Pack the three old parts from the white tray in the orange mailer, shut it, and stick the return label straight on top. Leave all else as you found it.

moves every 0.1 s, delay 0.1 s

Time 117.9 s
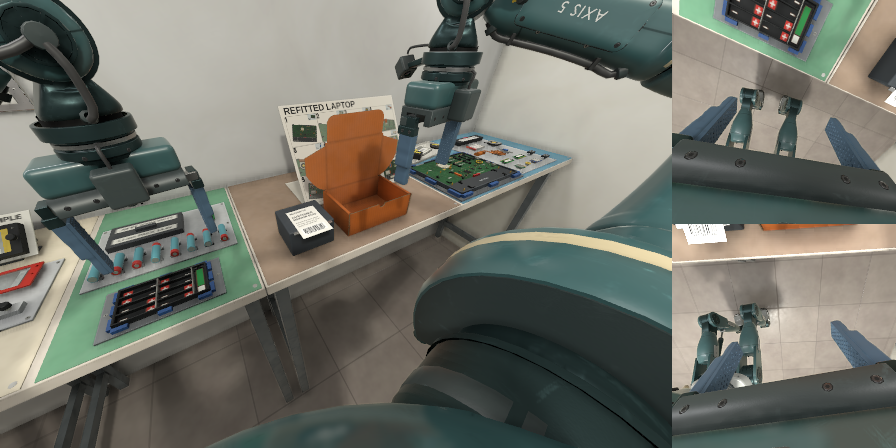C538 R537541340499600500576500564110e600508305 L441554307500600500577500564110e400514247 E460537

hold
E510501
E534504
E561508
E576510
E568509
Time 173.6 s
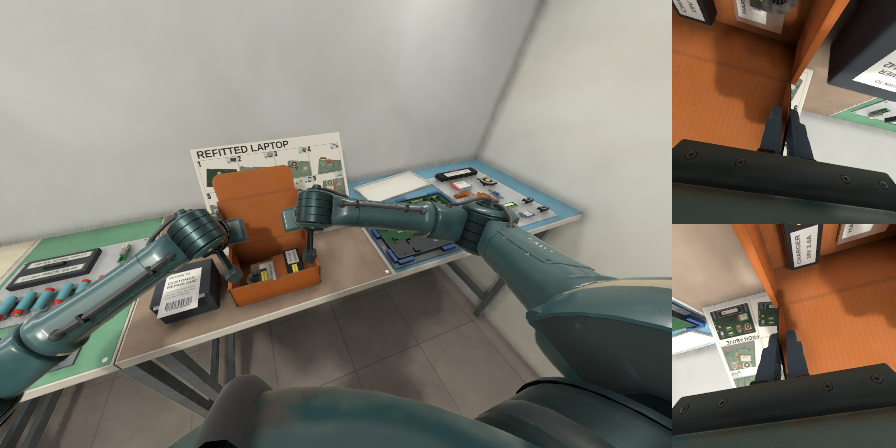C540 R478595367479570568405500470008e565566326 L433597351472570565408500461008e397578264 E480540

L500500500
R500499500500500500492
hold
hold
hold
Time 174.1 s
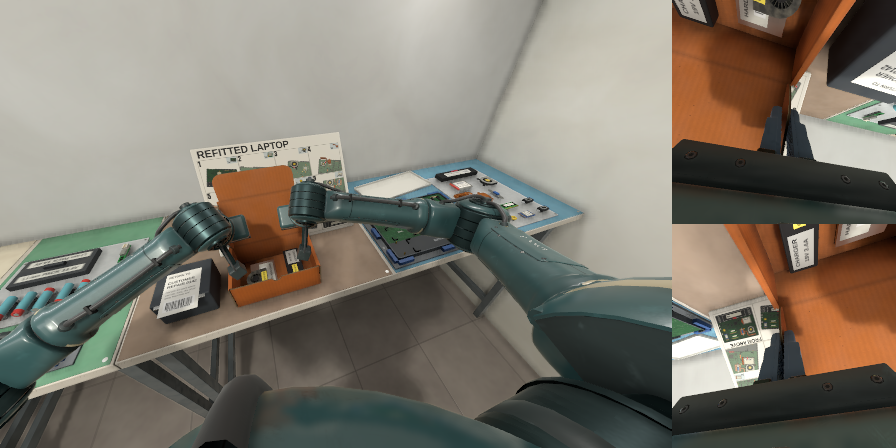C540 R478595367481572567404500473003e563566327 L433597351472572564409500460008e398577266 E480540

R500501500501500501500 L500501500501500500500
R501504498507500503500 L501504497506500502500
R502507494514500505500 L503507494512500504500
R503509492516500506500 L503509492516500505500
R503510492516500506500 L503509492516500506500
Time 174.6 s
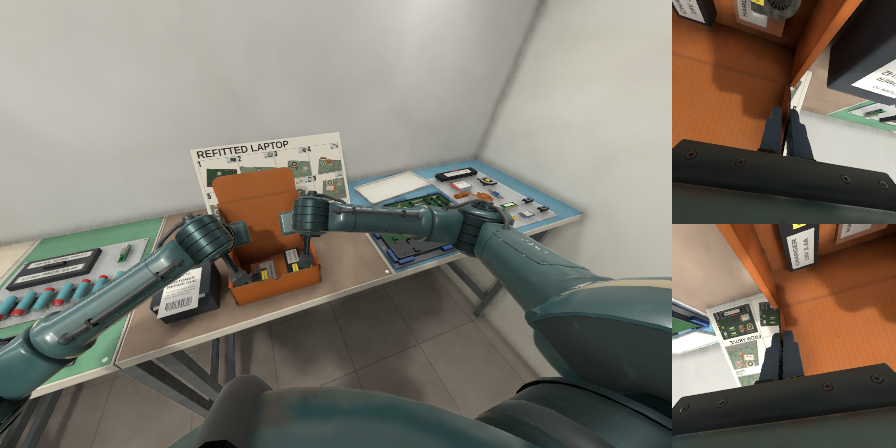C540 R479596366478563574404499473002e565569325 L434598350470565570409500460008e397580263 E480540

R502511493516500506500 L503509493515500506500
R502512493516500506500 L502510494515500505500
R502512494516499506500 L502510494515500505500
R502513495515499505500 L501511494514501505507
R503513496515497504500 L499511494513503507500
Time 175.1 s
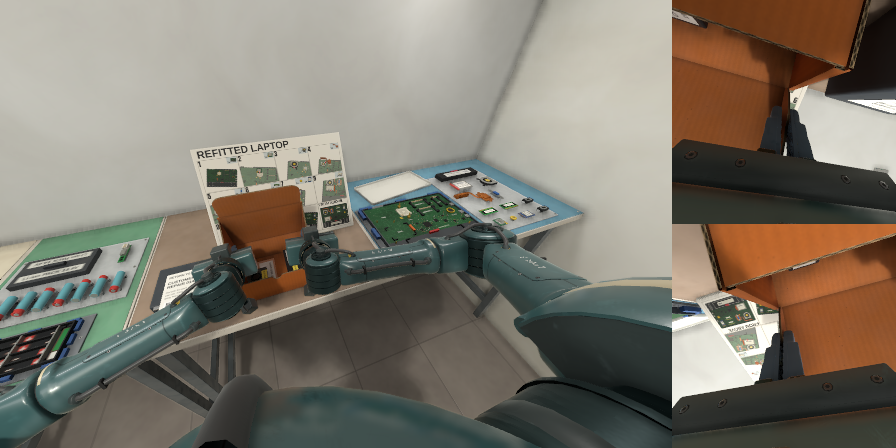C540 R480601362473534590404497472002e570577321 L435604346464539585408503460008e395587254 E480540

R503512496514496502500 L497510494511505508500
R502509498508497501500 L497506497506504505500
R501505499502499500500
hold
L500500500
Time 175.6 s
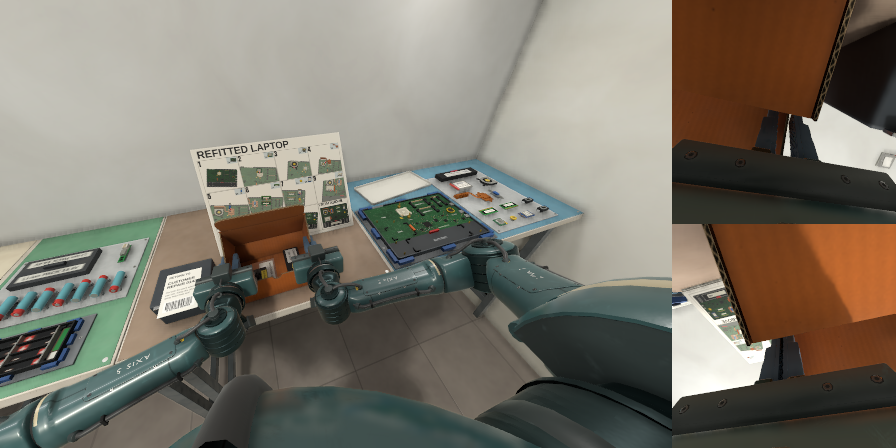C540 R481604360468513594405499467002e572582317 L434607344467522592406500466015e393590249 E480540

hold
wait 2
L505496486
L510492472
L512489468500501500500
L513485473500502500485
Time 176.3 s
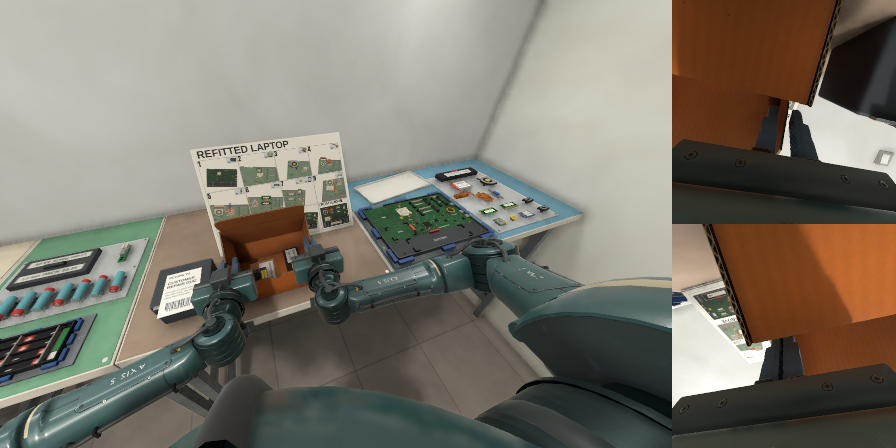C540 R481604360467513594405499467002e572582317 L436606338467523592406500466015e393590246 E480540

L515473484500504500500
L518461495499506500500
L519452502499508500500
L520450504499509500500
L520450504499509500500
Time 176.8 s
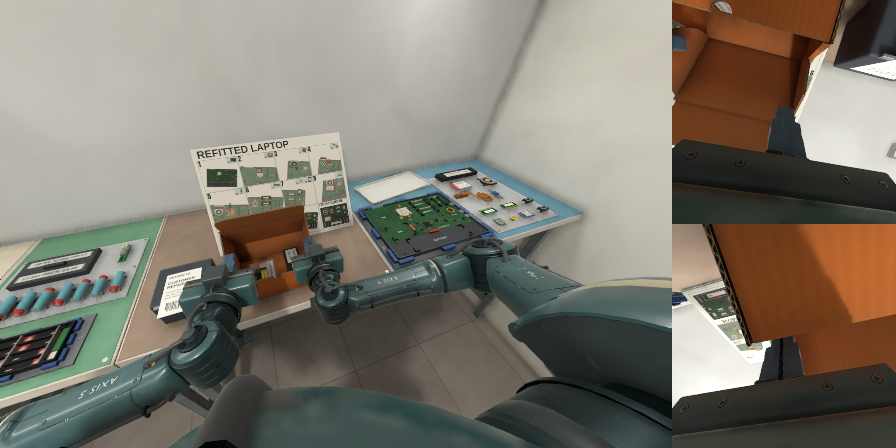C540 R481604360467513594406499467002e572582317 L445589331475524594403500475000e391587249 E480540

L520451505499509500500
L518455508499508500500
L515462513499507500500
L510476524499505500500
L506491533
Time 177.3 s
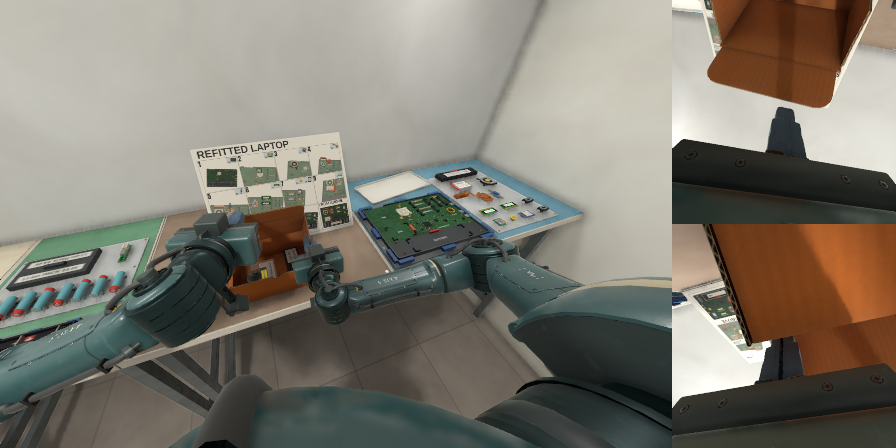C540 R481604360467513594405499467002e572582317 L455565335490526596401499489000e394577262 E480540

L503502532
L502509523
L501515511
L501519501
L502519494
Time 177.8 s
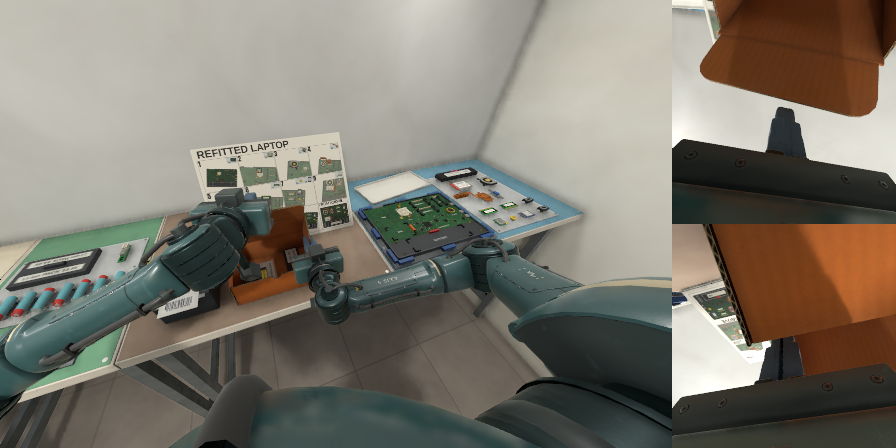C540 R481604360467513594405499467002e572582317 L457566348492526596400499491000e397576266 E480540

L503516490
L504516488
L504518489
L503520490
L501521491
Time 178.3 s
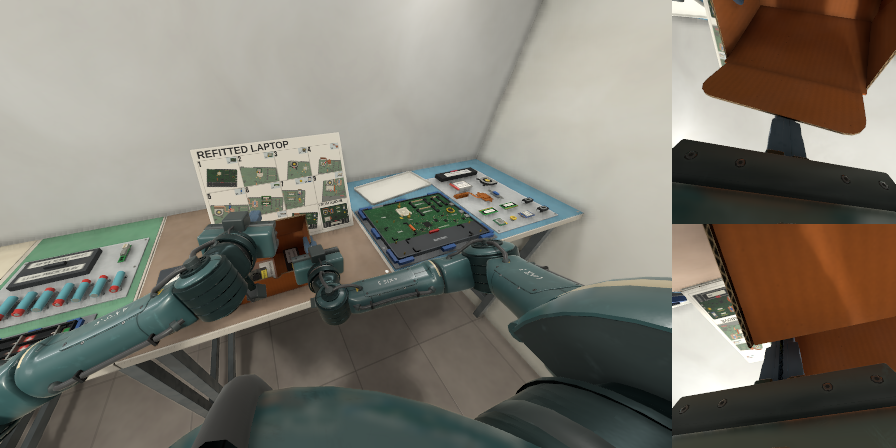C540 R481605360467512594406499467002e572582317 L459573343492525596400500492000e397581263 E480540

L499521494
L496521496
L495522500
L496523504
L497522508
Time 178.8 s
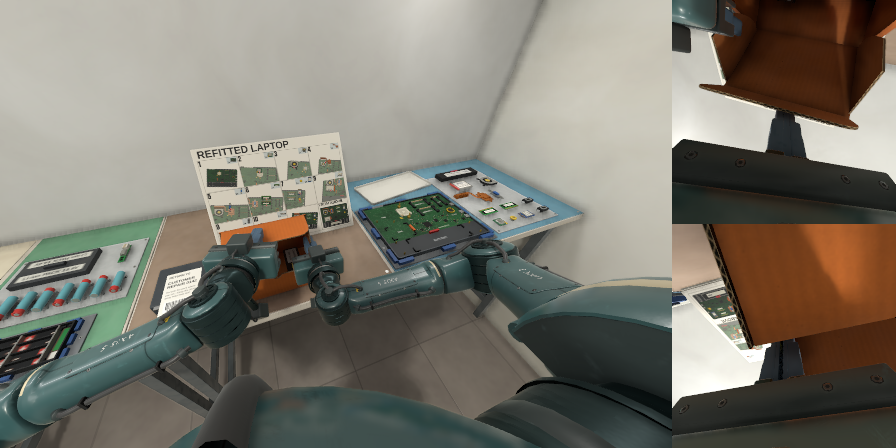C540 R481605360467512594406499467002e572582317 L458583340492525596400500492000e396585258 E480540

L496520511
L495516512
L495511511
L498506505
L500501498
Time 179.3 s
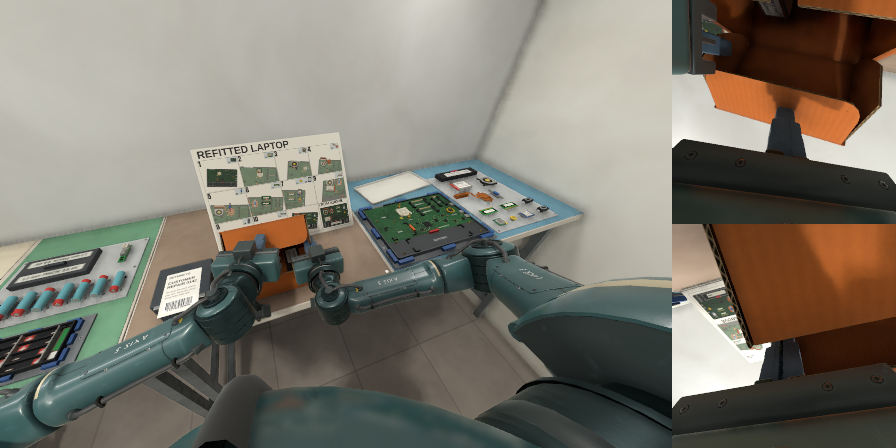C540 R481605360467512594406499467002e572582317 L457590345492525596400499492000e396586256 E480540

L502498494
L502497494
hold
L500501499
hold
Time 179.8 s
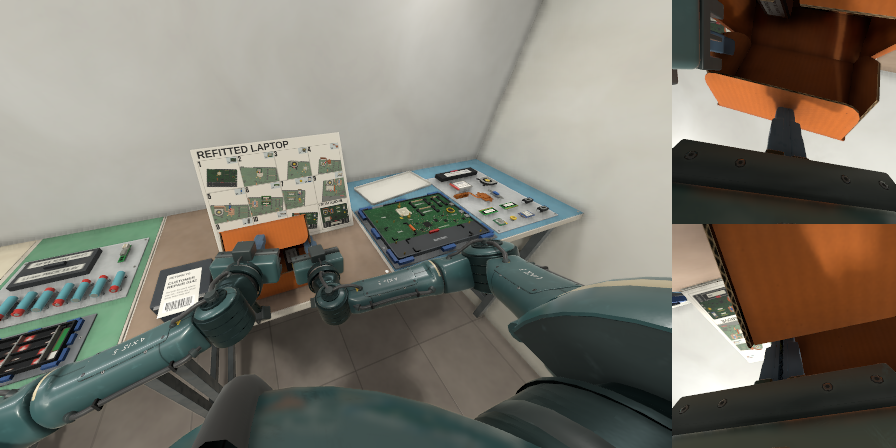C540 R481605360467512594406499467002e572582317 L458589343492525596400499492000e396586256 E480540

hold
R500502500498500499514
hold
hold
hold
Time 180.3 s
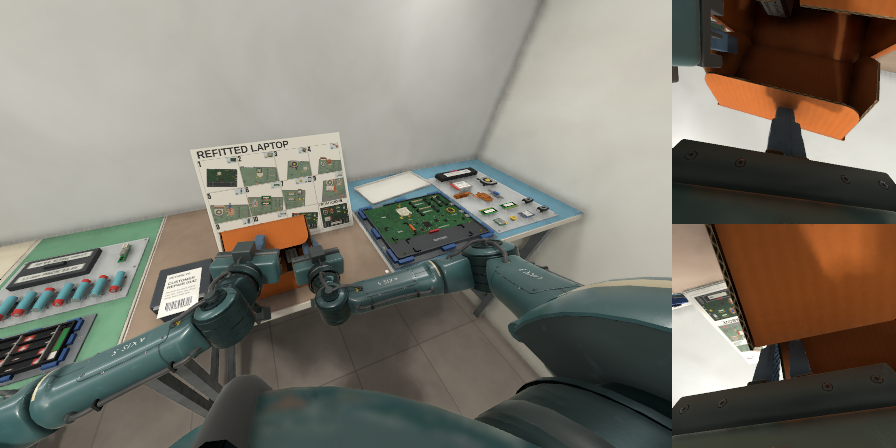C540 R481605360467513594406499467016e572582317 L458589342492525596400499492000e396586256 E480540

hold
hold
R501500499
R504498488
R509497478499500500500
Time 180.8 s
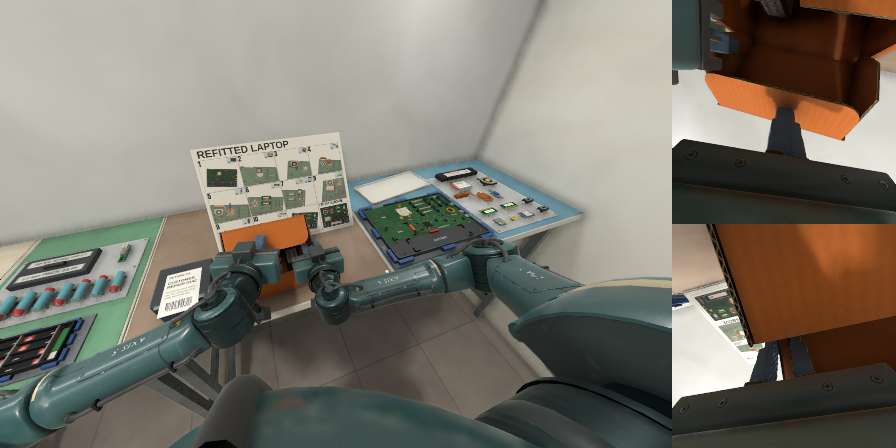C540 R481605359468514594405499467016e572582317 L458589342492526596400500492000e396586256 E480540

R517496480497499500500
R524495490493498499484
R530494503488497499500
R532493514484497499500
R519493522482496499500
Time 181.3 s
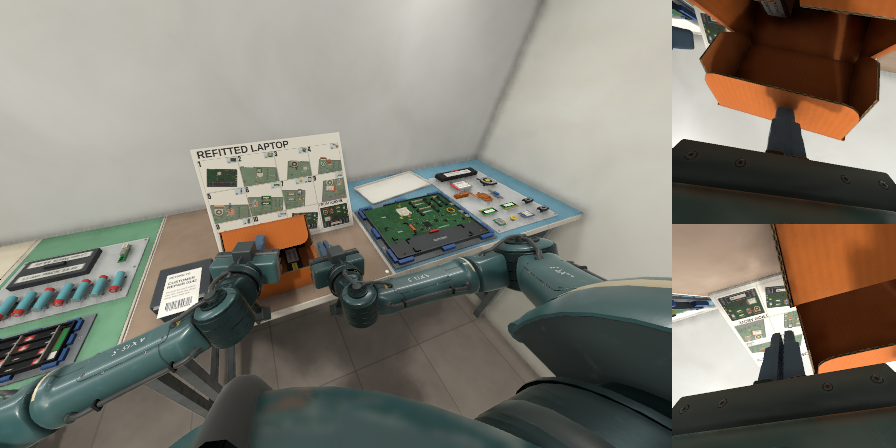C540 R493602354464527590407495464000e584578315 L458589342492526596400500492000e396586256 E480540

R503493525481496498500
R491492527481496498500
R487493528481496499500
R486492528481496499500
R486492527481496499500
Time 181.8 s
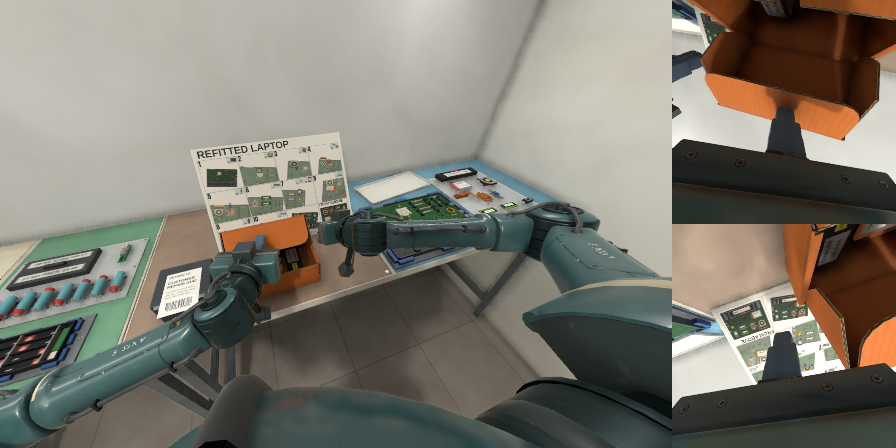C540 R492598368459555573409485461000e590563318 L458589342492526596400500492000e396586256 E480540

R486492526481496498500
R486492526481496498500
R486491526481496499500
R485491525481496499500
R482493517482496499500
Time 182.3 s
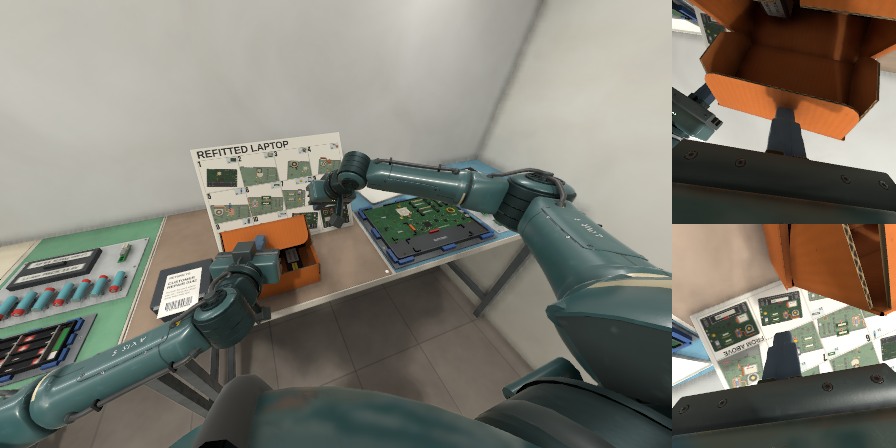C540 R485593382456577546412473461000e579553326 L458589342492526596400500492000e396586256 E480540

R476495507483496499500
R468498493485496499500e462494508
R461502480486496499500e461495506
R457504472486497499500e461498503
R455504468486497499500e458501501
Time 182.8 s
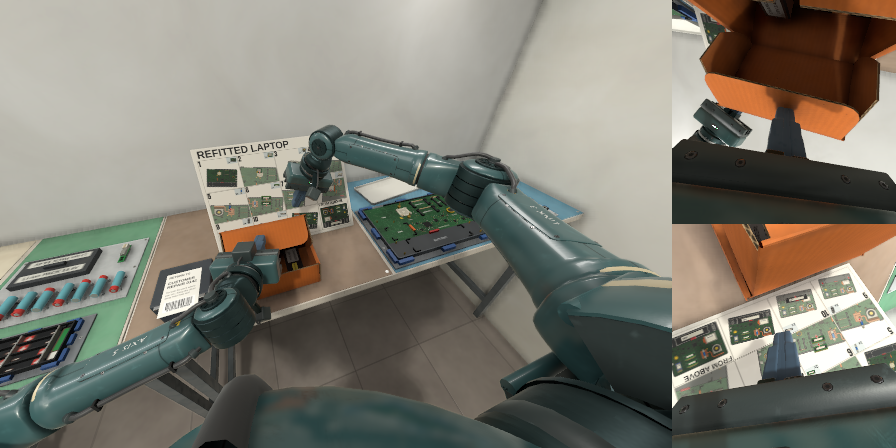C540 R469591380455587518414464463000e559550331 L458589342492526596400500492000e396587256 E480540

R455504467487497499500e457501499
R459505469488498499500
R474506476492499499500
R491508482496499500500
R501509487
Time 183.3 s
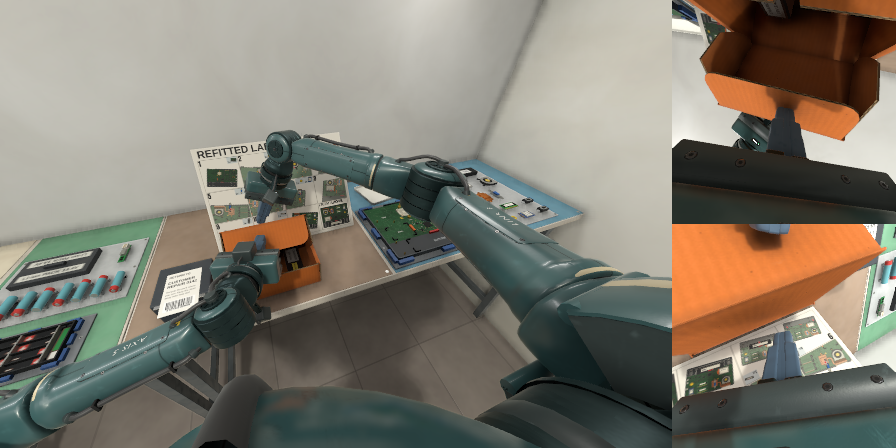C540 R450594365456590499415458468000e540550330 L458589342492526596400500492000e396586256 E480540

R504509489 L499502500
R504508490 L501508496
R504507491 L503515491
R503506492 L503518492
R503505493 L501516495
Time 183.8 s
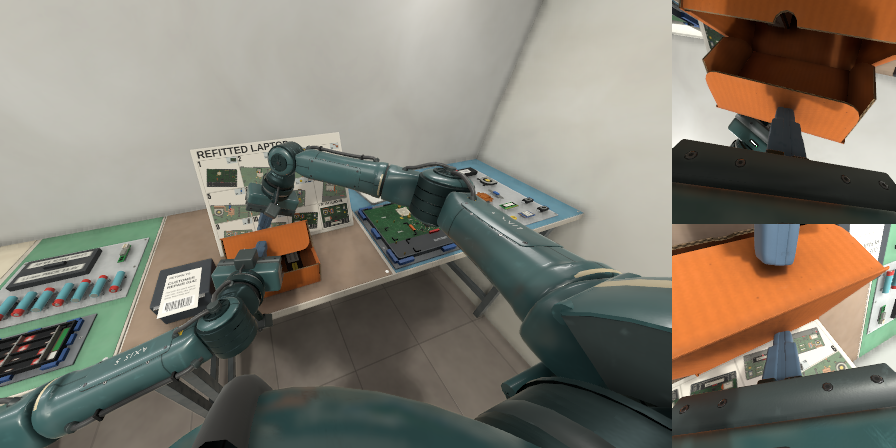C540 R451598359456590498415458468000e544553330 L459593340492526596400499492000e396588255 E480540

R502505494 L501516497
R502505494 L500515497
R502505494 L500515498
R502506495 L500515499
R502506495 L500515498
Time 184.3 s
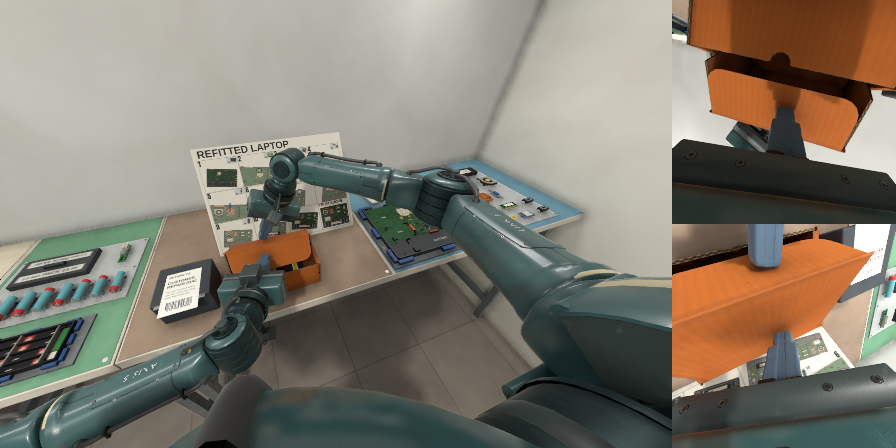C540 R452600357456590498415458468000e546555330 L459600338492526596400500492000e397591252 E480540

R502506496 L501515498
R502507496 L501515498
R501506497 L501513498
R501504498 L500509499
hold
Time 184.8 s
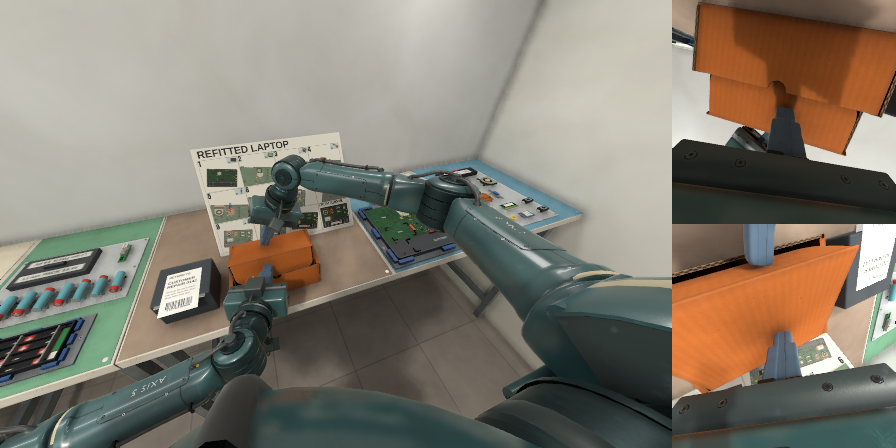C540 R453603355456590498415458468000e548556330 L460607336492526596400499492000e398594249 E480540

hold
hold
hold
L500497489
R500501500 L500494476500499499500
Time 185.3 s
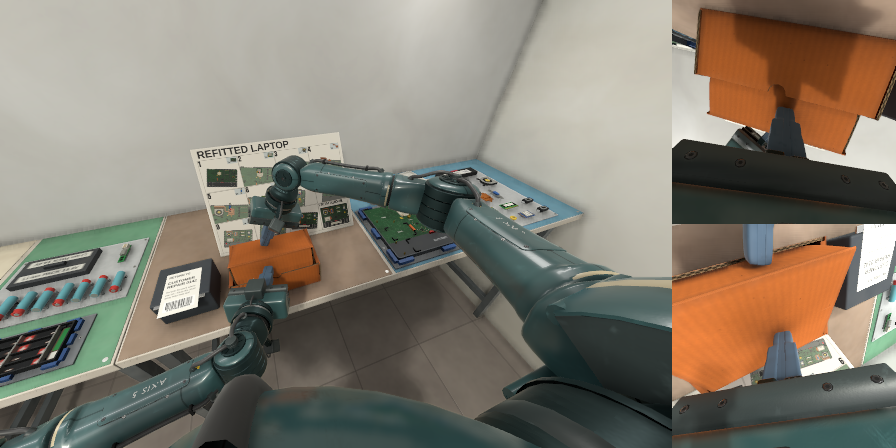C540 R453603355456590498415458468000e548556330 L460607335492526596400499492000e398594248 E480540

R500504498 L499493473501499496500
R501508497 L496494477503498492526
R501512496 L491497484505497488500
R501513496 L487500488506496485500e492501481
R501512497e500502500 L486500491506495483500
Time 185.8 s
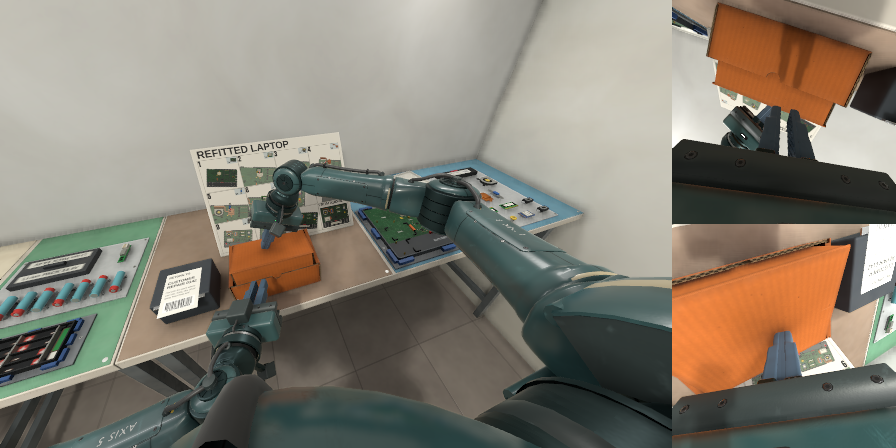C540 R453606354456590498415458468000e548558330 L458605323492522597402514488015e395596240 E480540

R501511498 L485500491506495483500
R501510498 L485500491507495483500
R501509499 L485501491507495483500
L485501491506495482500
R501503499 L485501491506495482500
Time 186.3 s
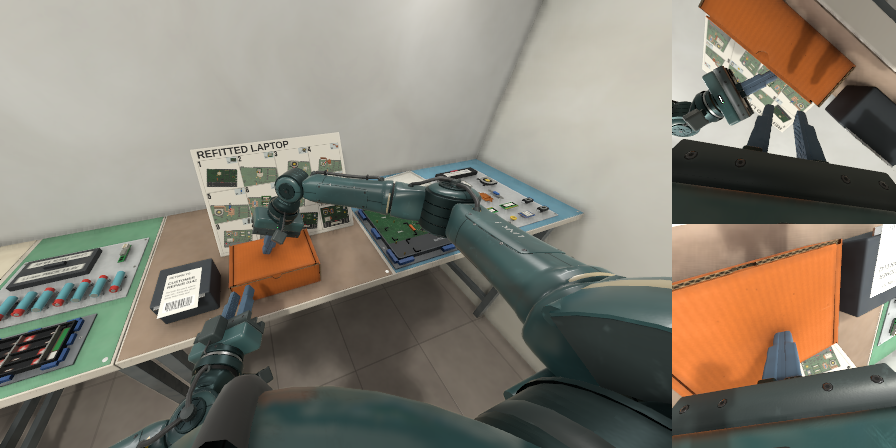C540 R454609353455590498415457468000e549559329 L450605318488514598412545483026e391596229 E480540

R503494500 L484501491507495483500
R507485502 L484502491507495483500
R511481505499504499500 L483503491506495483500
R515483506499508498520 L483503491506495482500
R519489508498512497500 L482504492506495482500
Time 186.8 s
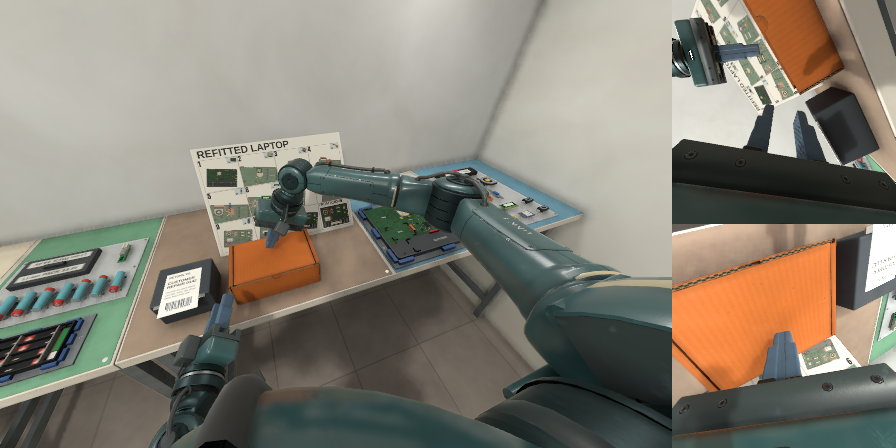C540 R457604354457590499414458472000e551557330 L441606313483507598434573483026e389596219 E480540

R522494510497515496500 L482504492507495483500e495495488
R524497511496516496500 L481504492507495483500
R524497511496517496500 L481505492506495483500
R524497510496517496500 L480506492506495482500
R525497510496517495500e512491500 L480506492507495482500
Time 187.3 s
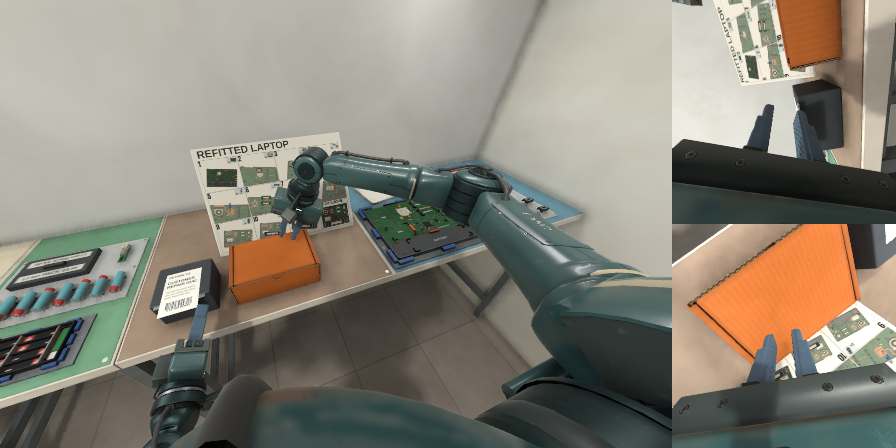C540 R471601360464593505407464503020e560553330 L430608308475502597465593489026e386593210 E480540

R525497510496517495500 L480507492507495483500
R524496510496517496500 L480507492506495483500
R524497510496517496500 L480507492506495483500
R523497510497515496500 L481506493506496484500
R515498506498509497500 L488503496504497489500
